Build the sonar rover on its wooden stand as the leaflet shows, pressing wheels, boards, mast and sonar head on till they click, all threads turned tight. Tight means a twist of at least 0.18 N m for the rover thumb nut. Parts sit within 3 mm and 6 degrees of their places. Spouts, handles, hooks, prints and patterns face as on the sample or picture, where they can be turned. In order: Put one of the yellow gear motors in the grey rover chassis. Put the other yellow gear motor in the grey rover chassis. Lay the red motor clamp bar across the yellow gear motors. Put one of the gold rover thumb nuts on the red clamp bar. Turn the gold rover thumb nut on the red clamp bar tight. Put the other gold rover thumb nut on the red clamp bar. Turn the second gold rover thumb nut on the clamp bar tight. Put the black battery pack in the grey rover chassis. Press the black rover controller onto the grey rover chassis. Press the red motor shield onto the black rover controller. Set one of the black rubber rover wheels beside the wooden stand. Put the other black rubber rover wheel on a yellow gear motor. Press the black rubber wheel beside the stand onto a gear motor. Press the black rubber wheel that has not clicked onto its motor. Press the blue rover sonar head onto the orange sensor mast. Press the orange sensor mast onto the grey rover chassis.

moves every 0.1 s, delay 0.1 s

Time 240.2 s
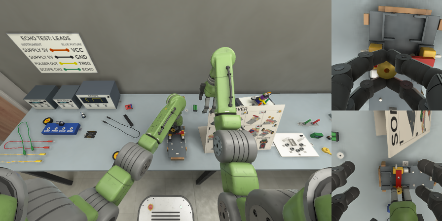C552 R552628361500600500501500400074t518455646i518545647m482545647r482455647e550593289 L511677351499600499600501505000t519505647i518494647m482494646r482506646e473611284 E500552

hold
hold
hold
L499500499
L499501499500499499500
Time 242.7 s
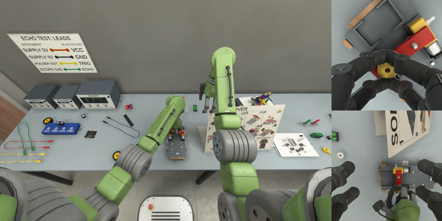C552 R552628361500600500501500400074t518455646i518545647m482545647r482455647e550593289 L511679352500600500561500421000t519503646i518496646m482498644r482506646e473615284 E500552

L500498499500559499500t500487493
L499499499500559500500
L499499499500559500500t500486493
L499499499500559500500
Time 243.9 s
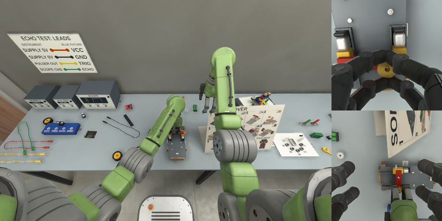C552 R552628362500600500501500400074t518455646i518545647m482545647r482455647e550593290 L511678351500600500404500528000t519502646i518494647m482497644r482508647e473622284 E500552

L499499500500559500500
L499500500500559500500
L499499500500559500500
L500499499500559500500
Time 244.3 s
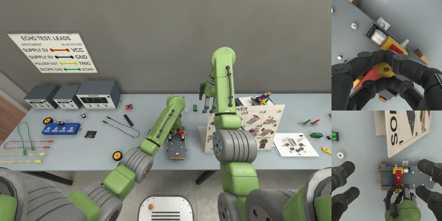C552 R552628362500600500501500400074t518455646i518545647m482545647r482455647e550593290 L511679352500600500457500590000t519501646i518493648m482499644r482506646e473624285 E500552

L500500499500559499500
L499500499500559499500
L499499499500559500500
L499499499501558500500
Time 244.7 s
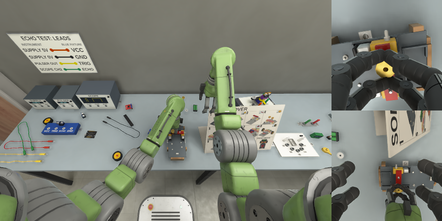C552 R552628361500600500501500400074t518455646i518545647m482545647r482455647e550593289 L511678352500600500538500593000t519502646i518492648m482499644r482506646e473626285 E500552

L499500499501554500500
L499500499500545500500
L499500499500531500500
L499500499500515500500
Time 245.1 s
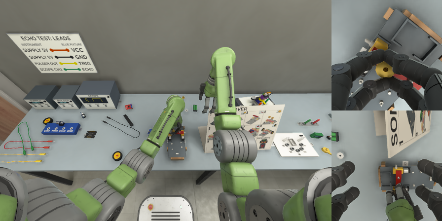C552 R552628362500600500501500400074t518455646i518545647m482545647r482455647e550593290 L511678352500600500589500546000t519502646i518492648m482499644r482507646e473627285 E500552

hold
hold
Lm500512493
Lt500493495i500517491m500506496r500487493
Lt500504499i500504496m500495501r500499498
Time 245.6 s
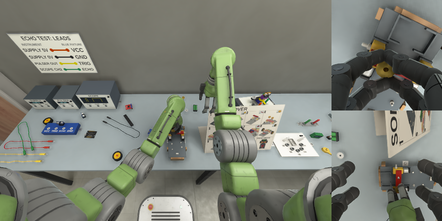C552 R552628362500600500501500400074t518455646i518545647m482545647r482455647e550593290 L511678352500600500592500539000t519502646i518492648m482499643r482507646e473627285 E500552

Lt500511500i500495498m500488503r500506500
Lt500510500i500493499m500488503r500506500
Lt500507501m500489503
Li500496501m500492502
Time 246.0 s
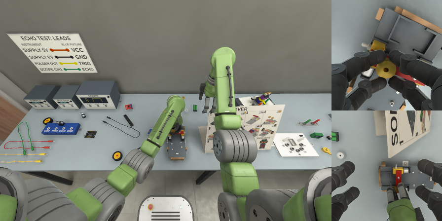C552 R552628361500600500501500400074t518455646i518545647m482545647r482455647e550593289 L511679351500600500592500539009t519513646i518488646m482489646r482512646e473627285 E500552

L499499499m500497501
L499499499500498500500m500500501r500501500
L499499499500486500500m500501500
L499499499500471500500
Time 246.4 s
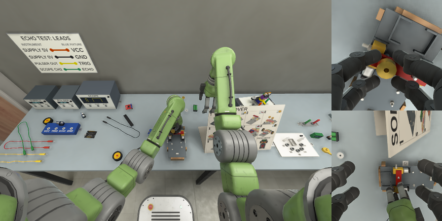C552 R552628361500600500501500400074t518455646i518545647m482545647r482455647e550593289 L511679351500600500591500542013t519514647i518485647m482484647r482514646e473627285 E500552

L500499499500455500500
L500499499500445500500
L499499499500440500500
L499499499500440500500
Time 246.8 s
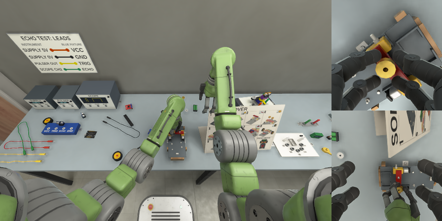C552 R552628361500600500501500400074t518455646i518545647m482545647r482455647e550593289 L511678352500600500546500589013t519514647i518485647m482485647r482515647e473625285 E500552

L499499499500439500500
L499500499500439500500
L499500499500439500500
L499499499500440500500
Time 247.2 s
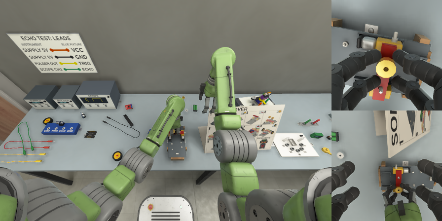C552 R552628361500600500501500400074t518455646i518545647m482545647r482455647e550593289 L511679352500600500463500593013t519514647i518485647m482485647r482515647e473622284 E500552

L500499499500440500500
L500499499500440500500e501496501
L499499499500439500500
L499499499500439500500
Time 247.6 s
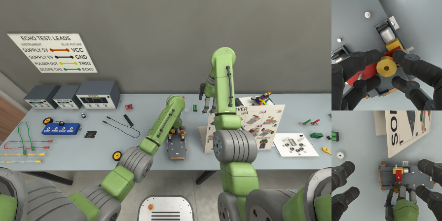C552 R552628361500600500501500400074t518455646i518545647m482545647r482455647e550593289 L511678352500600500406500533013t519514647i518485647m482485647r482515647e473620284 E500552

L499499499500439500500
L500499499500440500500
L499499499500439500500
L499499499500439500500
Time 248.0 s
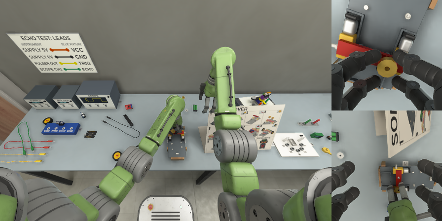C552 R552628361500600500501500400074t518455646i518545647m482545647r482455647e550593289 L511678352500600500414500450013t519514647i518485647m482485647r482515647e473617284 E500552

L499500499500440500500e500495501
L499499499500440500500
L500499499500439500500
L500499499500439500500
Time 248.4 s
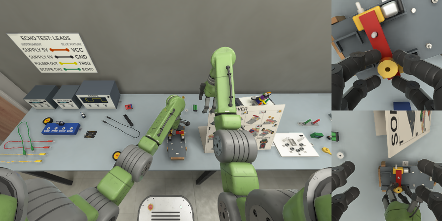C552 R552628361500600500501500400074t518455646i518545647m482545647r482455647e550593289 L511678352500600500482500402013t519514647i518485647m482485647r482515647e473614284 E500552

L499499499500440500500
L499499499500439500500
L499499499500439500500e500494501
L499500498500440500500
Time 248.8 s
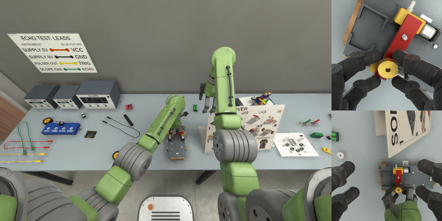C552 R552628361500600500501500400074t518455646i518545647m482545647r482455647e550593289 L511678352500600500563500422013t519514647i518485647m482485647r482515647e473610284 E500552

L499499499500440500500
L500499499500441500500
L500499499500449500500
L499500498500460500500
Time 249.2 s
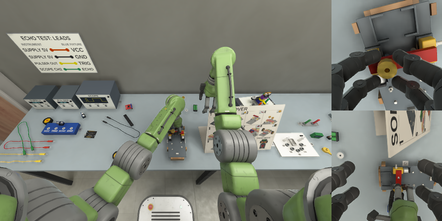C552 R552628361500600500501500400074t518455646i518545647m482545647r482455647e550593289 L511678352500600500600500495013t519514647i518485647m482485647r482515647e473607284 E500552

L499499499500477500500
L499499499500491501500
hold
hold
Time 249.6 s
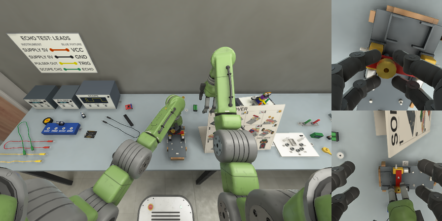C552 R552628361500600500501500400074t518455646i518545647m482545647r482455647e550593289 L511678352500600500597500523013t519514647i518485647m482485647r482515647e473606285 E500552

Lt500497500i500503500m500503500r500497500
Lt500495500i500505500m500506500r500495500
Lt500495500i500505500
Lt500495500i500505500m500506500r500495500
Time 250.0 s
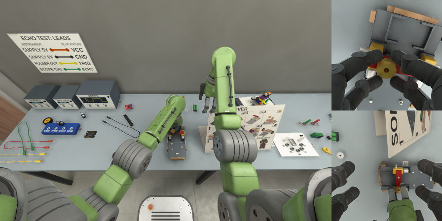C552 R552628361500600500501500400074t518455646i518545647m482545647r482455647e550593289 L511678352500600500597500523004t519510647i518489647m482489647r482511647e473606285 E500552

Lt500495500i500505500m500506500r500495500
Lt500496500i500505500m500501500r500499500
Lt500498499i500504498m500506497r500495498
L499500499t500494496i500510494m500512493r500489494
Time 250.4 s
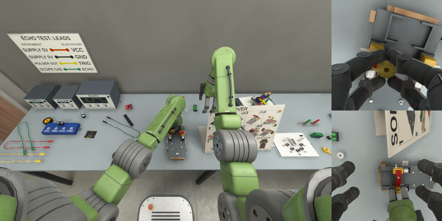C552 R552628362500600500501500400074t518455646i518545647m482545647r482455647e550593289 L511678352500600500597500523000t519506647i518493647m482491647r482509647e473606285 E500552

L499500499501502499500i500510494m500512494
L499500499501514499500t500493497i500510496m500511496r500490496
L499499499500529500500t499492497i500511495m500512495r500490496
L499500500500544500500t499491496i500513494m500514494r500488495
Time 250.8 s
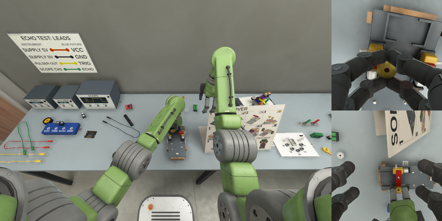C552 R552628362500600500501500400074t518455646i518545647m482545647r482455647e550593290 L511678351500600500600500503000t519505646i518494646m482495646r482506646e473607284 E500552

L499500500500554500500t499490495i500515493m500515493r500485493
L499500499500560500500t500489494i500517491m500514493r500486493
L499500499500561500500t500488493i500519490m500515491r500483491
L499500499500561500500t500489494
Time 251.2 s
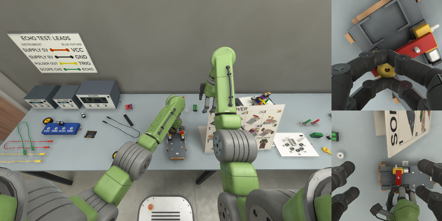C552 R552628362500600500501500400074t518455646i518545647m482545647r482455647e550593290 L511678352500600500572500430000t519504645i518496645m482498645r482505645e473609284 E500552

L499500499500561500500
L499500499500561500500i500516492m500516492
L499500499500561499500
L499500499500560499500
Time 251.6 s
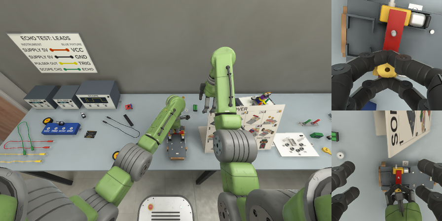C552 R552628362500600500501500400074t518455646i518545647m482545647r482455647e550593289 L511678352500600500494500400000t519504645i518496645m482497645r482505645e473612284 E500552

L499500499500560500500
L499500499501561500500
L499500499500561500500
L498500499500561500500
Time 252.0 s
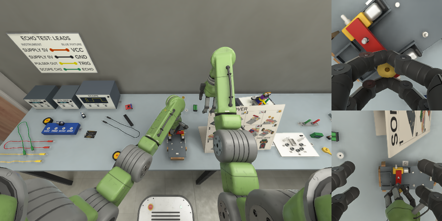C552 R552628362500600500501500400074t518455646i518545647m482545647r482455647e550593290 L511678351500600500420500440000t519503645i518496645m482498645r482505645e473615284 E500552

L499500499500561500500i500517491
L499500499501561500500
L499499500501561500500
L499500500500560500500
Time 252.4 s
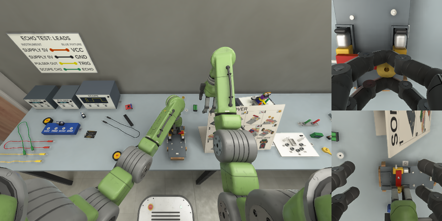C552 R552628362500600500501500400074t518455646i518545647m482545647r482455647e550593290 L511678351500600500402500521000t519503645i518495646m482497645r482505645e473618284 E500552

L499500500500561500500
L499500499500561500500
L499500499501561500500
L499500499501561500500
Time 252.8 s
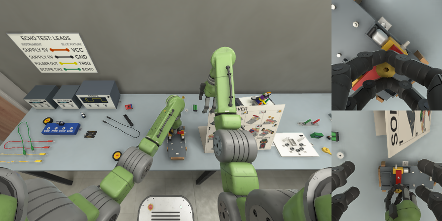C552 R552628362500600500501500400074t518455646i518545647m482545647r482455647e550593289 L511679352500600500452500588000t519504645i518494646m482498645r482505645e473620284 E500552

L499500499500561500500
L499499499500560500500
L499499499500560500500
L499500499501561500500
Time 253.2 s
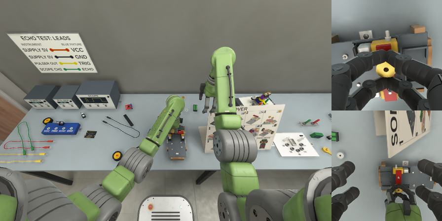C552 R552628361500600500501500400074t518455646i518545647m482545647r482455647e550593289 L511678352500600500535500594000t519504645i518494646m482497645r482505645e473623284 E500552

L499500499501559500500
L498499499501551500500
L498499499500540500500
L499500499500523500500
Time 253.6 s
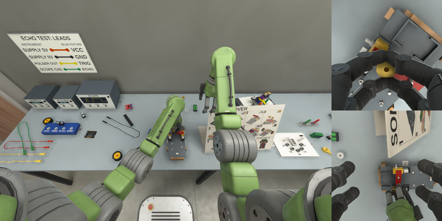C552 R552628362500600500501500400074t518455646i518545647m482545647r482455647e550593290 L511678351500600500588500547000t519504645i518494646m482497645r482505645e473625284 E500552

L499500500500509500500
hold
hold
Lm500515491r500483491
